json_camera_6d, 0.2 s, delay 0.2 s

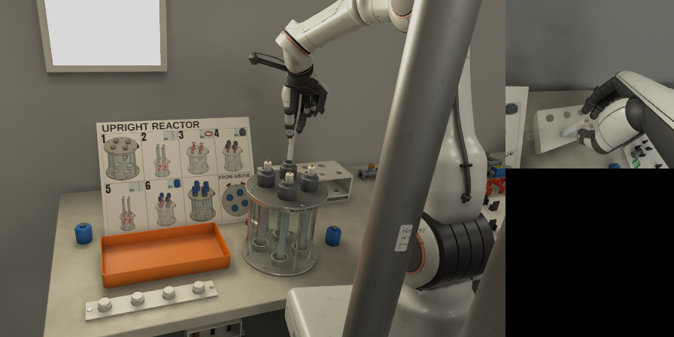R 117 -116 1193, -7 90 42, 37 -37 85, 32, tips 21 40 177, 34 93 178, 9 93 178, -14 57 94, -30 56 85. Base. Camera 642, 7 -90 -42
{"arm": {"position": [0.117, -0.116, 1.193], "rotation": [-0.927, -0.213, 0.307, 0.368, -0.372, 0.852], "gripper": 0.032, "thumb": [0.021, 0.040, 0.177], "index": [0.034, 0.093, 0.178], "middle": [0.009, 0.093, 0.178], "ring": [-0.014, 0.057, 0.094], "little": [-0.030, 0.056, 0.085]}, "base": [0.000, 0.000, 0.000]}

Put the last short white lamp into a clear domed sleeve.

{"arm": {"position": [0.116, -0.107, 1.198], "rotation": [-0.927, -0.214, 0.307, 0.368, -0.374, 0.851], "gripper": 0.031, "thumb": [0.022, 0.040, 0.177], "index": [0.034, 0.091, 0.178], "middle": [0.009, 0.092, 0.178], "ring": [-0.014, 0.057, 0.093], "little": [-0.030, 0.056, 0.084]}, "base": [0.000, 0.000, 0.000]}
